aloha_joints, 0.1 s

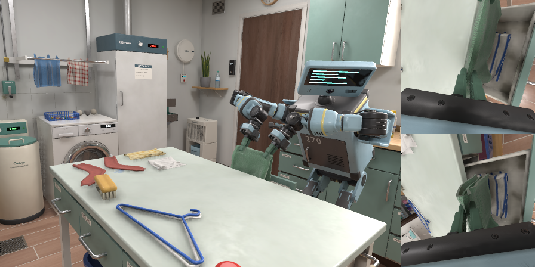R joints 144 40 -110 113 -111 66 -12, 591 -168 943, 57 3 -82, -82 -1 -57, 8. L joints 133 20 -98 101 66 -62 -6, 592 -21 944, 55 -30 -78, -81 0 -58, 8. Torso joints 341. Base. Camera 1668 761 1300, -64 -74 -20, -76 65 3
[2.313, 0.346, -1.702, 1.757, 1.149, -1.085, -0.106, 0.08, 2.513, 0.699, -1.928, 1.964, -1.933, 1.156, -0.213, 0.08, 0.341, 0.000, 0.000, 0.000]

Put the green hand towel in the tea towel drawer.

[2.284, 0.345, -1.738, 1.772, 0.994, -1.058, -0.046, 0.00, 2.476, 0.701, -1.959, 1.987, -2.106, 1.117, -0.120, 0.00, 0.341, 0.000, 0.000, 0.000]
